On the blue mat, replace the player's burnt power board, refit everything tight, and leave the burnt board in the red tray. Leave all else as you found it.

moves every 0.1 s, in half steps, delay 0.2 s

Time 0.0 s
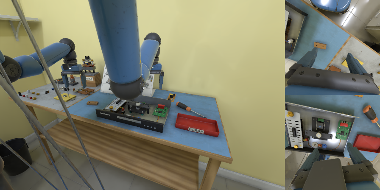C525 R512566413500600500600500501094e490533341 L400574434500600500400500499094e384528356

hold
B502499495
B505496482
B510493466
B515490451
B519487440
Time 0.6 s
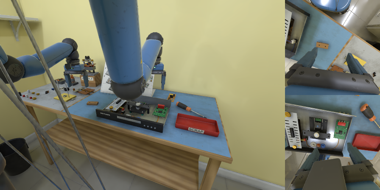C525 R519566410501600501600499495094e493533339 L408574437500600500400500504094e388528361

B520485434
B519485434
B518487438
B515489448
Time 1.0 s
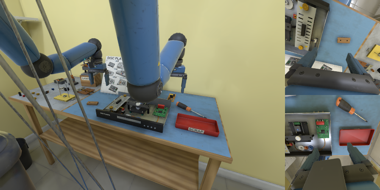C525 R542567402500600500598500479094e502533336 L438574447500600500402500521094e402528373

B511492461
B506495477
hold
hold
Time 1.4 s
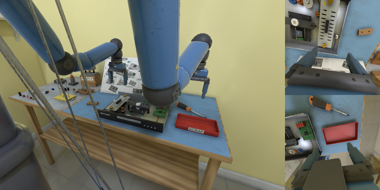C525 R560567390500600500594500465094e512533331 L463574449500600500406500535094e419528383

hold
hold
hold
hold
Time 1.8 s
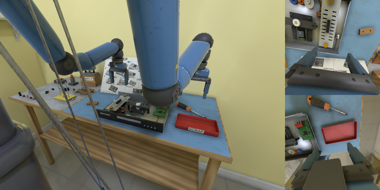C525 R560566390500600500593500464094e513533330 L463574449500600500406500535094e420528384

L502504490500520500460
L500508482500544500460
L498512471500564500460
L498516465500578500500
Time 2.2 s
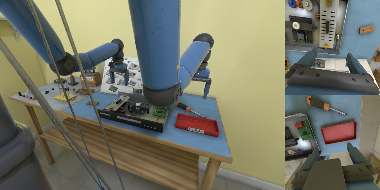C525 R561567390500600500593500464094e513533330 L464575448500600500413500550094e420528382

L498518463500586500500
L500516463500586500460
L500516463500586500463
L498516463500588500500
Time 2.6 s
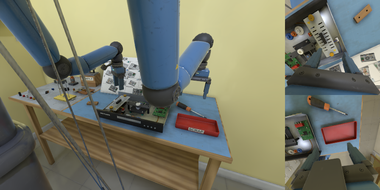C525 R560566390500600500593500464094e513533330 L464578441500600500452500588060e418530377

L496514462500588500500
L494514462500586500500
L494514462500586500500
L494512464500588500500
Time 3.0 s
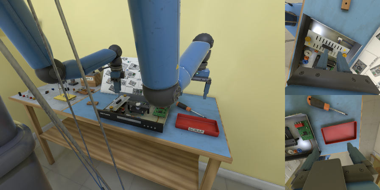C525 R560566390500600500593500464094e513533330 L463582432500600500515500599030e414532371

L492512463500588500500
L492512463500586500500
L492510463500586500500
L492510463500588500500
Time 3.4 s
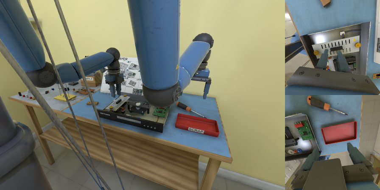C525 R560566390500600500593500464094e513533330 L461585423500600500578500562030e409534363

L490510463500588500500
L489508465500586500500
L489508465500586500500
L489508467500584500500
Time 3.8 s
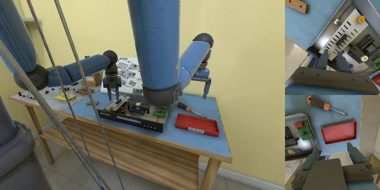C525 R560566390500600500593500464094e513533330 L460587416500600500600500509030e406535359

L490506473500570500500
L492502480498552500500
L494502489498530500500
L499500496500510500500
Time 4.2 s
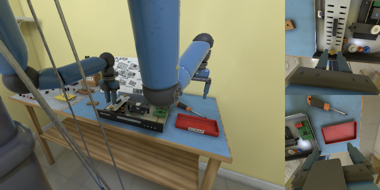C525 R560566390500600500593500464094e513533330 L458588410500600500589500454030e401535354

hold
hold
L500500500
hold
hold
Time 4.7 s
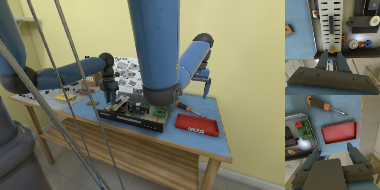C525 R560566390500600500593500464094e513533330 L457588409500600500585500447030e400535353

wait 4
L500510500
L498522500
L498530500
L500530500
L500522500
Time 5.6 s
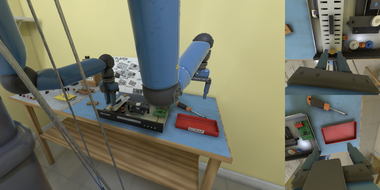C525 R560566390500600500593500464094e513533330 L457591409500600500585500447030e400535353

L500512500
L500506500
hold
hold
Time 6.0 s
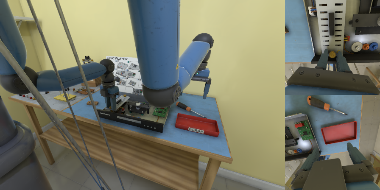C525 R560566390500600500593500464094e513533330 L457596409500600500585500447030e400535353

hold
L500500500500498502470
hold
L500498500500500500500
hold
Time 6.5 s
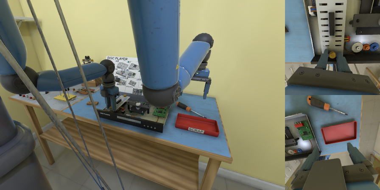C525 R560566390500600500593500464094e513533330 L457596409500600500585500447030e400535353

hold
hold
L498500500500494500500
L498500500500482500500
L498500500500468500500
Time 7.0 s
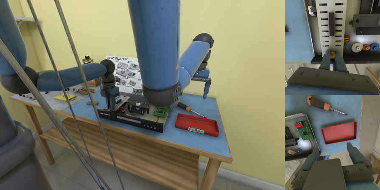C525 R560566390500600500593500464094e513533330 L457596409500600500585500447018e400535353

L500500500500454500500
L500498500500434500500
L500498500500410500500
L500498500500394500500
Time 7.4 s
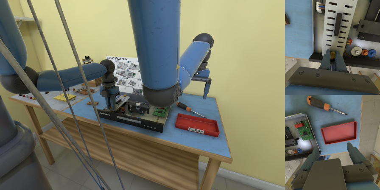C525 R561566390500600500593500464094e513533330 L457596409500600500594500467018e400535353

L500498500500388500500
L500498500500388500500
L500498500500388500500
L500498500500388500500
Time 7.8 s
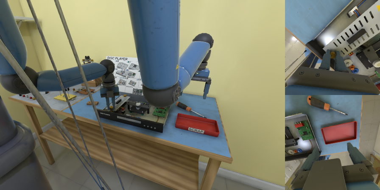C525 R560566390500600500593500464094e513533330 L457596409500600500591500541018e400535353

L500498500500388500500
L500498500500388500500
L500498500500388500500
L502498500500388500500
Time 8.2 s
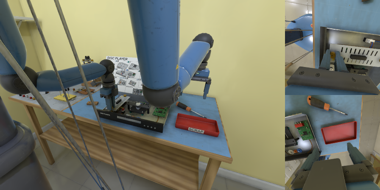C525 R560566390500600500593500464094e513533330 L457596409500600500530500595018e400535353

L502500500500388500500
L502500500500388500500
L502498502500388500500
L500498502500388500500
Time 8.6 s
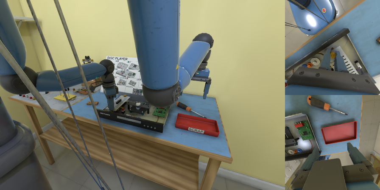C525 R560566390500600500593500464094e513533330 L457596409500600500449500586018e400535353

L500500502500388500500
L500500502500388500500
L500498502500390500500
L500498502500388500500
